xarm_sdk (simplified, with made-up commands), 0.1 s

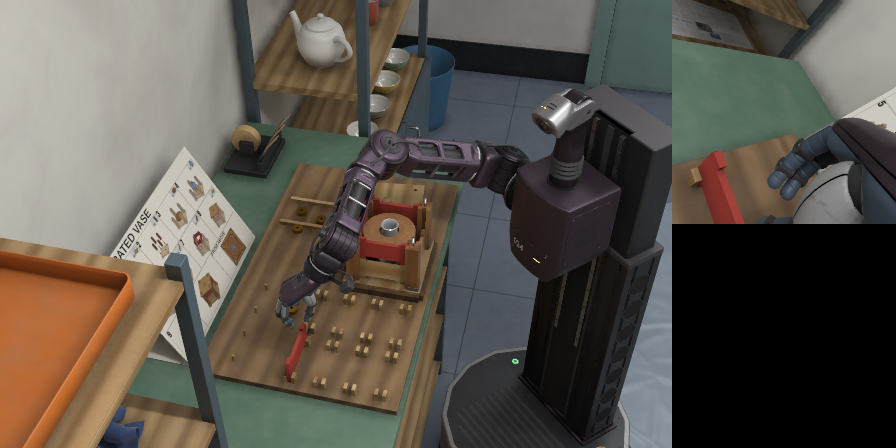R 652 -84 141, 0 0 -100, 97 -24 0, 20, tips 12 23 105, 20 56 105, 5 56 105, -8 34 56, -18 33 50. Base. Camera 1126 1011 1468, -34 -66 -67, -87 49 -4
arm.set_servo_cartesian([651.6, -84.4, 141.4, -179.8, -0.2, 76.0])
arm.set_gripper_position(211)
arm.move_thumb(12.3, 23.1, 104.7)
arm.move_index(19.7, 55.7, 105.1)
arm.move_middle(5.4, 55.7, 105.3)
arm.move_ring(-8.5, 33.5, 55.7)
arm.move_little(-17.8, 32.7, 50.2)
base.move(0.0, 0.0, 0.0)

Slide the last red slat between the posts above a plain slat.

arm.set_servo_cartesian([660.9, -83.9, 119.6, -180.1, 0.1, 55.0])
arm.move_thumb(12.4, 23.1, 104.7)
arm.move_middle(5.4, 55.8, 105.3)
arm.move_ring(-8.5, 34.0, 55.2)
arm.move_little(-17.6, 32.6, 50.3)
base.move(-0.1, 0.1, 0.0)
